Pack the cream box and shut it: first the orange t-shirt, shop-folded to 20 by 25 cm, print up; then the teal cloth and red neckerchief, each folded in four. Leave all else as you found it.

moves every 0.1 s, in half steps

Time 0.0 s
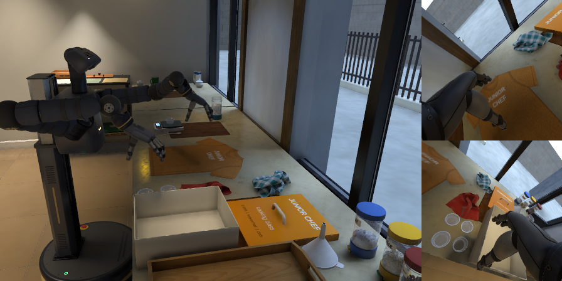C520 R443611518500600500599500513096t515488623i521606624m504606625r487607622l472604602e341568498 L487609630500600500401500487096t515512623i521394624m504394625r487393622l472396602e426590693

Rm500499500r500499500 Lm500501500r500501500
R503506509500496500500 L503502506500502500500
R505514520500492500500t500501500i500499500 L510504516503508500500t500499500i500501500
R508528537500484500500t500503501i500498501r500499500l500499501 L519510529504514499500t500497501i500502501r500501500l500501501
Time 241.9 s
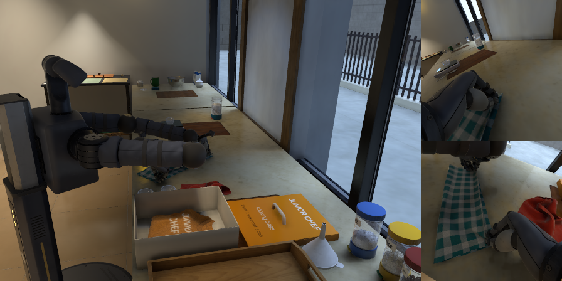C520 R442662582477592532594514530000t515539625i522550625m504548626r488547622l472548609e487602504 L499662652536590524496527404000t516461625i521450626m504452626r488453622l472451609e401614622

hold
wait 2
Rt501512496i498495498m500499499r499503500l500504500 Lt500488495i500505498m500500498r500497500l499497500
Rt500502498i499504499m500507499r499510501l499510501 L500500500t500498498i500497500m500493499r500492500l499491500
Rt500494499i499509500m500513500r500509500l501510500 Lt499505499i500491500m500487500r500488500l499487501
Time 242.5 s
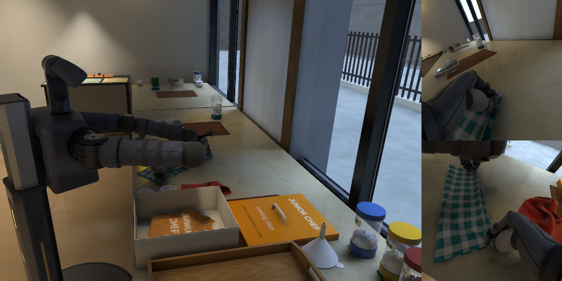C520 R442662582477592532594514530000t515540625i521551626m504550626r487550622l472552610e487602504 L499662652536590524496528404000t515462625i521450625m504451625r488450622l472448609e401614622

Rt500493499i500512500r500512500l500509500 Lt500505499i500487501r500492499l500491500
Rt500492500i500510499m500508500r500507499 Lt500506500i500486500r500493500l500494500
Rt500496501i500504500m500502500l500505500 Lt500503500i500494499m500498500l501497499
Rt500499501r500501500 Li500500499
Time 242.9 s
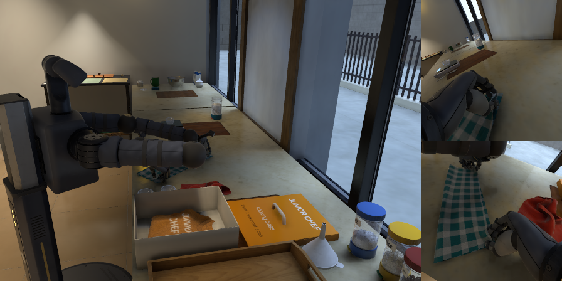C520 R442662582477592532594514530014t515532624i521562625m504561625r487561621l472561610e487602504 L499662652536590524496528404014t515467624i521436626m504439626r488440622l472438609e401614622

Rt500495500i500503500m500505500r500505500l501507500 Lt500503500i500499499m500497499r500495500l501495500
R501498499t500496500i500504500 L501498499t500505500i500497500m500495500r500494500l500494500
R504498499t500497500i500503500m500503500r500503500l500503500 L503498497r500496500l500496500
R506496497t500494500i500506500m500506500r500506500l500506500 L504496496t500507500i500494500m500493500r500494500l500494500
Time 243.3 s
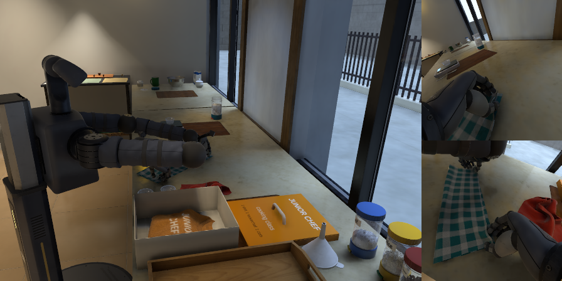C520 R443662582477592532594514530022t515529624i521565625m504565625r487565621l473568610e487602503 L499662652536590524496527404021t515471624i521435625m504435625r488434622l472432609e401614622

R504496496t500496500i500504500m500504500r500504500l500504500 L506494494t500504500i500496500m500496500r500496500l500497500
R504494496t500493500i500506500m500507500r500507500l500507500 L506494494t500507500i500493500m500494500r500493500l500493500
R504494496i500504500 L504494496m500496500
R504496496
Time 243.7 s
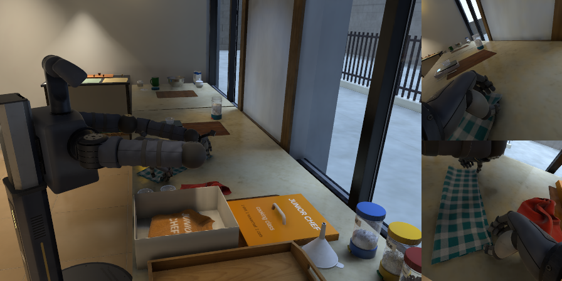C520 R444661581477592532594514530034t515522625i521571625m504572625r487572622l473574610e487601501 L500661650536590524496527404034t515478624i521428625m504429625r488428622l472426609e402613620

R501498499 Li500499500l500499500
hold
hold
R501486501i500501500r500501500 L500484497m500499500
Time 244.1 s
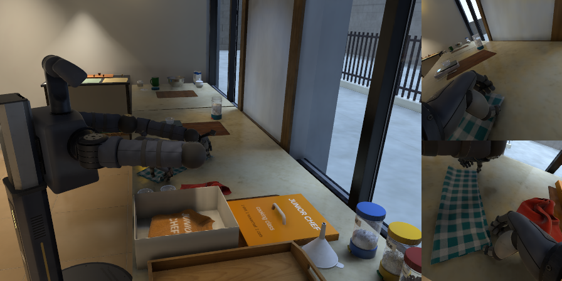C520 R444661581477592532594514530037t515521625i521572625m504573625r487573622l472575610e487601501 L500661650536590524496527404037t515479624i521427625m504428625r488427622l472425609e402613620

R503472503t500498500i500502500m500501500r500502500l500502500 L499470496499502501500t500502500i500498500m500498500r500498500l500498500
R503462506500498500500 L496460496500504503500
R505460509499494499500t500498500i500502500m500502500r500502500l500502500e499470496 L489462497500506503500i500498500m500498500r500498500l500498500
R514466512499484496500e498472483 L479468498498516504500
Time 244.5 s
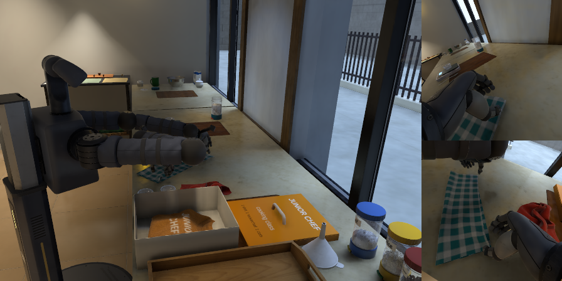C520 R445655582476592532594514531039t515520625i521574625m504574625r487575622l472577610e487597500 L500655649535591524494527404040t514481624i521426625m504426625r488425622l472423609e401610624

R521474516499474493500t500498500i500502500m500502500r500502500l500502500e498478472 L463474502497528508500t501502500i500498500m500498500r500498500l500498500
R528480518499470490500e496484470 L448478503496534510500
R532482519499470490500t500498500i500502500m500502500r500502500l500502500 L433482503496534510500t500502500i500498500m500498500r500498500l500498500
R536486521500470492500 L424486501496534510500
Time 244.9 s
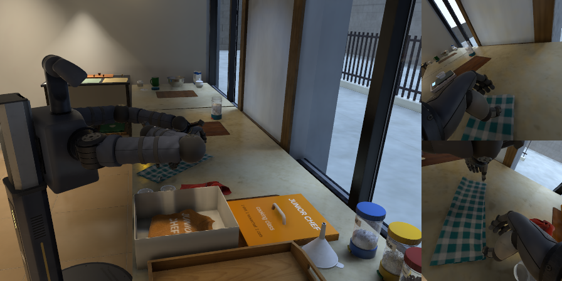C520 R450650585476594526587509548043t514518625i521576625m504576625r487577622l472578610e486593494 L491649649534593515474525407043t515482624i521424625m504424625r487423622l472421609e388606642

R539490524500470492500t501498500i500502500m500502500r500502500l500502499 L421490498495534513500t500502500i500498500m500498500r500498500l500498500e415484576
R542490526499472490500i500501500 L422492497495534513500i500499500m500499500r500499500e418480565
R540492528499472490500t500498500i500502500m500502500l500502500 L425494497494534511500t500502500i500498500m500498500r500498500l500498500
R535496531499470490500i500501500e500490500 L434498494496534510500i500499500m500499500
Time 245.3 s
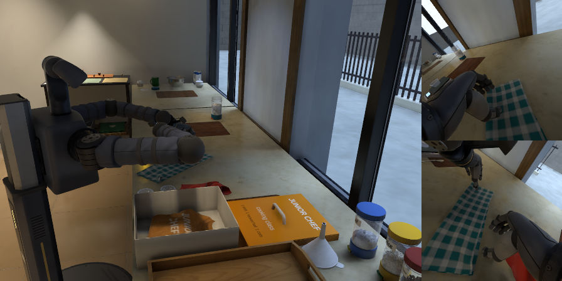C520 R459647591478595520574503568047t515516625i521578625m504578626r487578622l472581609e486592491 L472647648528596504447519417047t515484624i521422625m504422625r487422622l472419609e370603657

R532500536499468490500t500498500i500502500m500502500r501502500l500502500 L441500490496532510500t500502500i500498500m500498500r500498500l500498500
R532504542499466490500 L445504483497532511500m500499500
R530508549499466490500t500498500r500502500 L448506480497532511500t500502500m500499500
R528510556499466490500i500501500m500501500 L451510475496532510500i500499500m500499500r500499500
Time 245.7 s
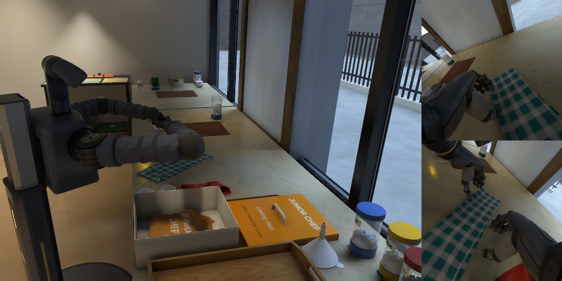C520 R466648599480597513555500584050t515514625i521580625m504580626r488580622l472582609e486591496 L460648645521598496428513432051t515486624i521420625m504420625r487420622l472418609e357602663

R527512560499468490500t500498500i500501500m500501500r500501500l500501500 L451512469496530510500t500502500i500499500r500499500l500499500
R525514559500470492500r500501500 L457514466496528510500t500501500m500499500
R523514556500472492500i500501500m500501500r500501500e500500550 L464514468497524508500t500501500i500499500m500499500r500499500e474494511
R519512546502478493500 L472512474497520506500
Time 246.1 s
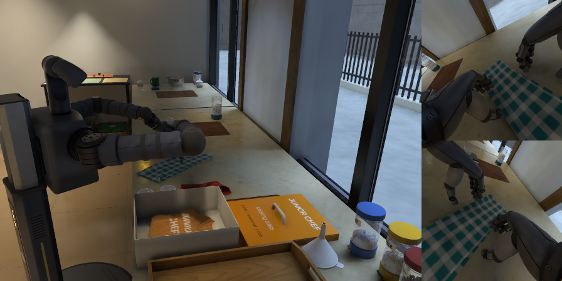C520 R471651612484598508534498594053t515513625i521581625m504581626r488581622l472583609e486592507 L451651638513599490415506448053t515487624i521420625m504419625r487419622l472417609e350602665

R512508533500486494500 L481508483498514504500
R507504516500494497500 L489506491498508504500
R503500506501498499500 L496502496
hold
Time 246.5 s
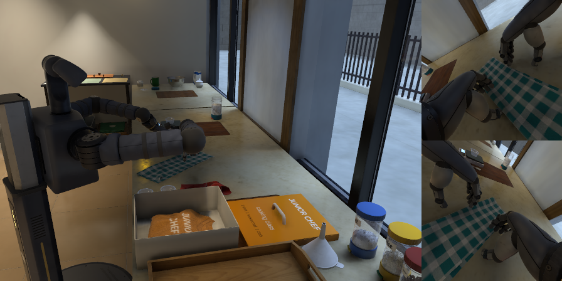C520 R473652617486599507528497596054t515513625i521581625m504581626r487581622l472583609e486592511 L448652635510599488411503454053t515487624i521419625m504419625r487419622l472417609e348602666

R499500499
hold
hold
R496504501 L504504499
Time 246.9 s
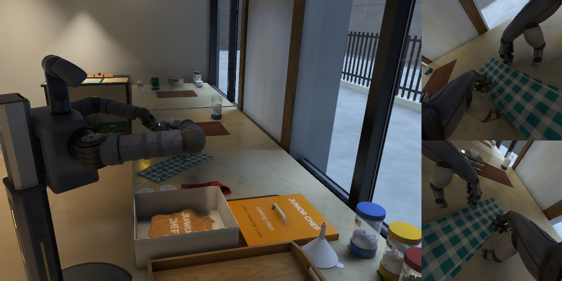C520 R473652616486599508528497596054t515513625i521581625m504581626r487581622l472583609e486592511 L448652635510599488411503454053t515487624i521419625m504419625r487419622l472417609e348602666

R493510504 L507510499
R488518508 L509518497499500499500
R487522510501500501500t500501500i500499500m500499500r500499500l500499500 L510522496t500499500i500501500m500501500r500501500
R487526507503500503500 L509528497497498497500
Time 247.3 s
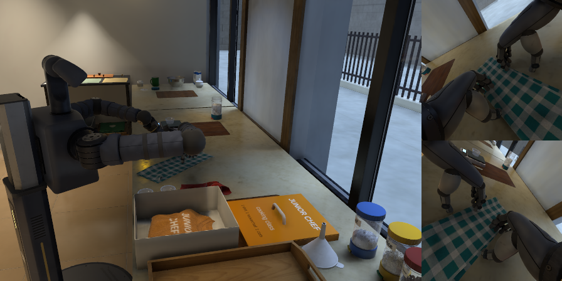C520 R471656618486599508528496596053t515513625i521581625m504581626r487581622l472583609e486594513 L450655635511599487411503454053t515487624i521419625m504419625r487419622l472417609e349604665

R491530503 L507530499
R496530501 L504530499
R499526501 L501528499
R500522500 L500522500
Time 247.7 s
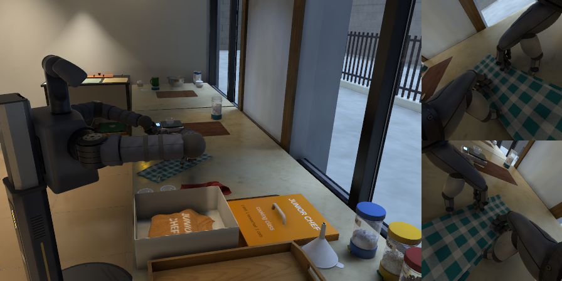C520 R470662618485598509528496596052t515513625i521580625m504580626r487581622l472583609e486597514 L451662634512598486412504453052t515487624i521420625m504420625r487419622l472417609e350608665

R500516500 L499514499
R500508500e500498500 L500506500
Re500496500
hold
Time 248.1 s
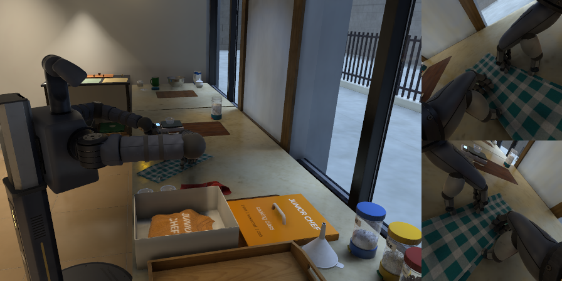C520 R470664618485598509528496596052t515513625i521580625m504580626r487581622l472583609e486598514 L451664634512598486412504453052t515487624i521420625m504420625r487419622l472417609e350609664

hold
R500500500 L500500500
R500502500 L500502500
R500506500 L499506499
R500506500 L499508499
R500506500 L500508500
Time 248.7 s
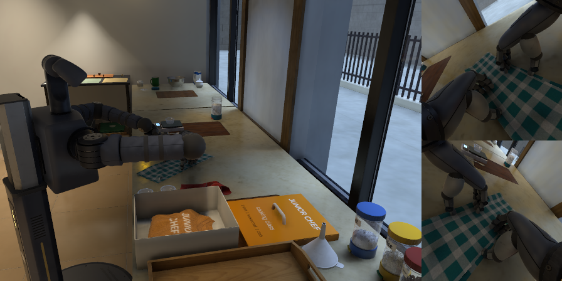C520 R470665619485598509528496596052t515513625i521580625m504580626r487581622l472583609e486599514 L451665634512598486412504453052t515487624i521420625m504420625r487419622l472417609e350610664

R500506500 L500506500
R499508499 L500504500
R499508499 L499504501
hold
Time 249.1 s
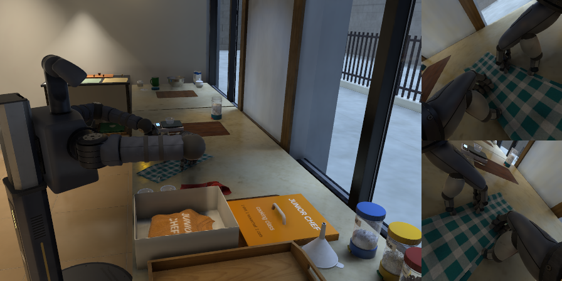C520 R470665619485598509528496596052t515513624i521580625m504580625r487581622l472583609e486599514 L451665634512598486412504453052t515486624i521420625m504420625r487419622l472417609e350610664

L500506500
R500506500t500504500i500496500m500496500r500496500l500495500 Lt500496500i500504500m500504500r500504500l500504500
Ri500495500m500495500r500495500l500494500 L500506500i500505500m500505500r500505500l500505500
Rt500505500m500495500r500495500l500494500 Lt500496500i500505500m500505500r500505500l500505500
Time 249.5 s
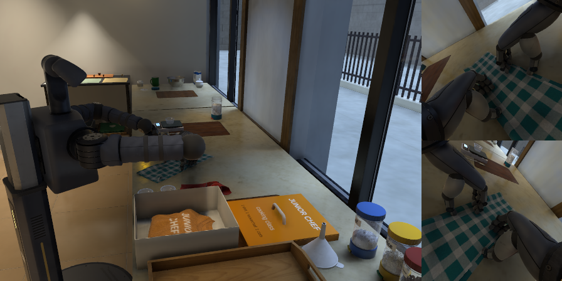C520 R470665618485598509528496596048t515515624i521577625m504578625r487578622l472579609e486599514 L450666634512598486412504453047t515485624i521423625m504423625r487422622l472420609e350611664

Rt500504500i500495500m500495500r500495500l500494500 Lt500496500i500505500m500505500r500505500l500505500
R501508499t500504500i500495500m500495500r500495500l500494500 L500508503t500496500i500505500m500505500r500505500l500505500
Rt500504500m500495500r500495500l501494500 Lt500496500i500505500m500505500r500505500l500505500
Rt500505500i500496500m500495500r500495500l501495500 Lt500496500i500504500m500505500r500505500l501505500
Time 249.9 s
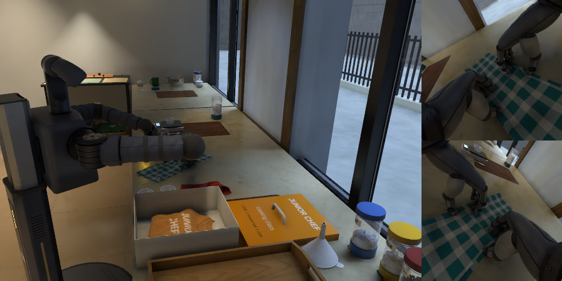C520 R470665618485598509527495596038t515519624i521571625m504572626r487571622l472571609e486599514 L450666634512598486412504453038t516482624i521430625m504428625r487429622l472426609e350611664

Rt500505500i500496500m500495500r500495500l500495500 Lt499496500i500504500m500505500r500505500l501505500
Rt500505500i500496500m500495500r500495500l500495500 Lt499496500i500504500m500505500r500506500l500505500
Rt499505500i500496500m500494500r500495500l500495500 Lt499495500i500504500m500505500r500506500l500505500
Rt499505500i500496500m499494500r500495500l500495500 Lt499495500i500504500m500506500r500506500l500505500
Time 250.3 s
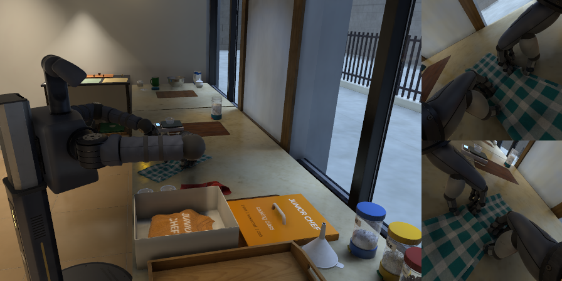C520 R470665619485598509527495596029t515524625i521566625m505568626r487565622l472565609e486599514 L451666634512598486412504453031t515479624i521434625m504432626r487435622l472433609e350611664

Rt499505500i500496500m499494500r500495500l500495500 Lt500495500i500505500m500506500r500506500l500505500
Rt500506500i500496500m499497499r500495500l500495500 Lt500495500i500505500m500506499r500506500l500505500
R503508497t500506500i500496500m500499499r500495500l500495500 L499510501t500495500i500505500m499502499r500506500l500505500
Rt500506500i500496500r500495500l500495500 Lt500495500i500505500r500506500l500505500
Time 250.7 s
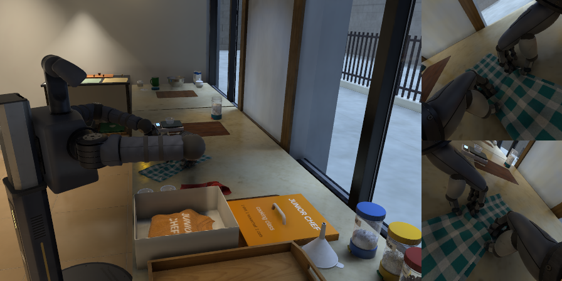C520 R470665619485598509527495596019t515530625i521562625m504566625r487559622l472558609e486599514 L451666634512598486412505453021t515474624i521440625m504436625r487442622l472439609e350611664

Rt500506500i500495500r500495500l500495500 Lt500495500i500505500r500506500l500505500
Rt499506500i500495500r500494500l500495500 Lt500494500i500505500r500506499l500505500
Rt499506500i500495500r500494500l500495500 Lt499494500i500506500r500506499l500505500
R503508500t499506500i500494500r500494500l500495500 Lt499494500i500506500r500506499l500505500
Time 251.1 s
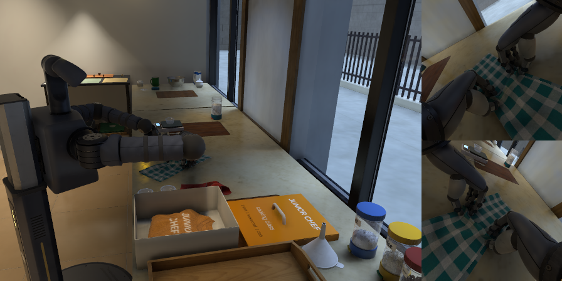C520 R469665618485598509527495596012t515535625i521558626m504566625r487553622l472552609e486599514 L451666634512598486412504453014t516469625i521444626m504436625r487449621l472445609e350611664

Rt499507499i500494499r500494500l501496500 Lt499493499i500507499r500505500l500505500
Rt499507499i500492499r500495500 L500508503t499493499i500508498l500505500
Ri499492498 Lt499493499i500507498
Rt500508498i499494498m500499500r500506499l500507500 L498510504
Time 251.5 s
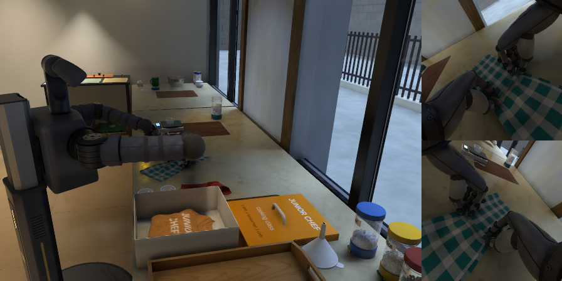C520 R470665619485598509528495596008t515537625i522555627m504566625r487547622l473549609e486599514 L451666634512598486412504453008t516465625i522448626m504436625r487452622l472450609e350611664

Rt501514495i498491496m500497499r500506499l500506500 Lt499498499i499503499r500497500l501499500
Rt501519493i499489496m500496499r500505500 Lt500492498i499506498m500502500l501497500
Lt500487496i498509497m501503500
Lt501484495i498510496m501504499l500498500
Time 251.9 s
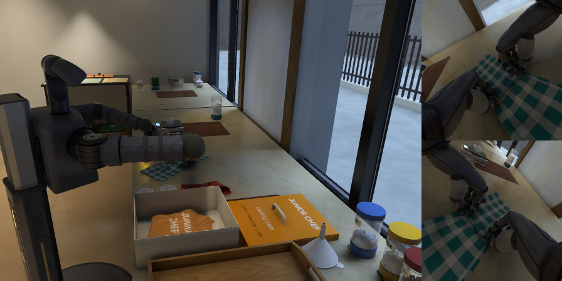C520 R469665619485598509528495596004t515542624i522556627m504564625r487553622l473555609e486599514 L451666634512598486412504453006t516463624i522448626m504437625r487450621l473448609e350611664

Lt501484495i498511496
Lm500503499r500500501
R504506499 L500510503
Lr500501500l500501500
R504508499 Li499512496
Lm500501500
hold
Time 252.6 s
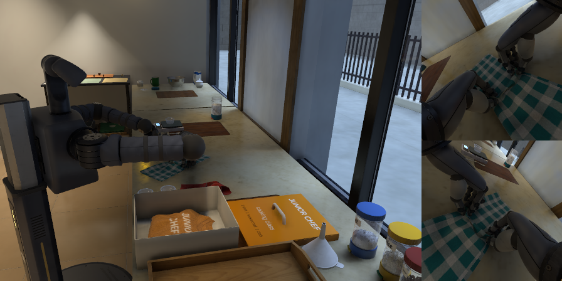C520 R469665619485598509528495596003t515542624i522556627m504564625r487553622l473555609e486599514 L451666634512598486412505453003t516462625i521448626m504441624r487450621l473448609e350611664

hold
Lt501484495
hold
hold
Lt501484494
Ll500501500
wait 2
R504500499 L497504503
R504492499 L497496503
R503482500t501514495 L500484503500500500500m500502499
